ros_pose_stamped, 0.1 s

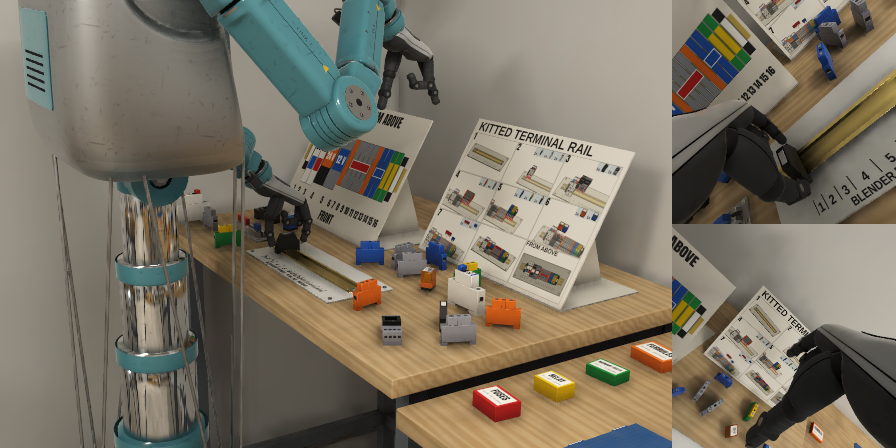R 453 -135 1160, 0 0 -100, 100 0 0, 72, tips 15 -12 123, 15 105 124, 6 44 74. L 330 114 856, -1 0 -100, -100 1 1, 37, tips 15 -11 124, 15 -83 125, 6 -44 69. Base. Camera -501 -1506 1402, 48 83 -27, 86 -50 0
right_pose: {position: {x: 0.4526, y: -0.1353, z: 1.1603}, orientation: {x: -0.707, y: -0.707, z: 0.000, w: 0.000}}
right_gripper: {position: 0.0719}
right_thumb: {thumb_x: 0.0151, thumb_y: -0.0123, thumb_z: 0.1230}
right_index: {index_x: 0.0154, index_y: 0.1054, index_z: 0.1237}
right_middle: {middle_x: 0.0060, middle_y: 0.0438, middle_z: 0.0743}
left_pose: {position: {x: 0.3298, y: 0.1141, z: 0.8562}, orientation: {x: 0.705, y: -0.709, z: -0.003, w: 0.005}}
left_gripper: {position: 0.0375}
left_thumb: {thumb_x: 0.0146, thumb_y: -0.0107, thumb_z: 0.1243}
left_index: {index_x: 0.0149, index_y: -0.0826, index_z: 0.1254}
left_middle: {middle_x: 0.0064, middle_y: -0.0438, middle_z: 0.0689}
base: {forward: 0.0000, left: 0.0000, turn_left: 0.000}

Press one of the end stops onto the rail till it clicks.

right_gripper: {position: 0.0721}
right_thumb: {thumb_x: 0.0150, thumb_y: -0.0120, thumb_z: 0.1231}
right_index: {index_x: 0.0152, index_y: 0.1057, index_z: 0.1242}
right_middle: {middle_x: 0.0060, middle_y: 0.0438, middle_z: 0.0742}
left_pose: {position: {x: 0.3298, y: 0.1141, z: 0.8662}, orientation: {x: 0.705, y: -0.709, z: -0.004, w: 0.005}}
left_gripper: {position: 0.0306}
left_thumb: {thumb_x: 0.0146, thumb_y: -0.0153, thumb_z: 0.1243}
left_index: {index_x: 0.0149, index_y: -0.0776, index_z: 0.1253}
left_middle: {middle_x: 0.0064, middle_y: -0.0438, middle_z: 0.0747}
base: {forward: 0.0001, left: 0.0001, turn_left: 0.000}
